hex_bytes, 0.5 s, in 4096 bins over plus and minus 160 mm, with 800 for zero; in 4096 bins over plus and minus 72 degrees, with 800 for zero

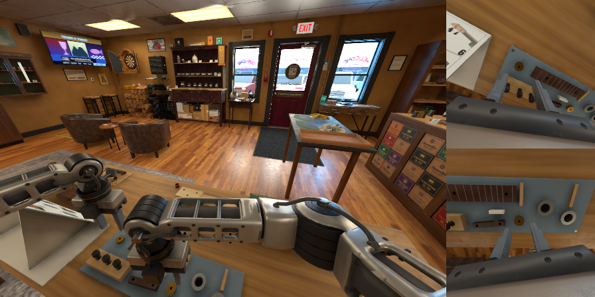R -130 435 184, 1 100 0, 100 -1 -6, 38. L -341 412 307, 1 100 0, 100 -1 -6, 50. Base. Camera 514, 0 44 90, 100 0 0

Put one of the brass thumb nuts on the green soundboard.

7E67D88A58027FF7EEA698008008008008008008A9800800800
